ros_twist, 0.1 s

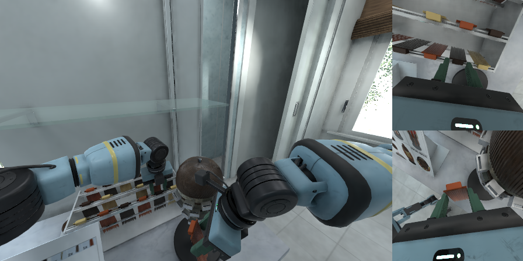R 413 -32 258, 19 47 -86, 93 -37 0, 46. L 657 120 175, 16 7 -99, 40 -91 0, 39. Base. Camera 212 -7 597, 94 -7 -34, -7 -100 0

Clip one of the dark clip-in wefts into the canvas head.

right_twist: {linear: {x: 0.012, y: -0.056, z: -0.070}, angular: {x: 0.04, y: -0.01, z: -0.59}}
right_gripper: {position: 0.034}
left_twist: {linear: {x: 0.005, y: 0.007, z: -0.031}, angular: {x: 0.00, y: 0.00, z: 0.00}}
left_gripper: {position: 0.039}
cmd_vel: {linear: {x: 0.000, y: 0.000}, angular: {z: 0.00}}
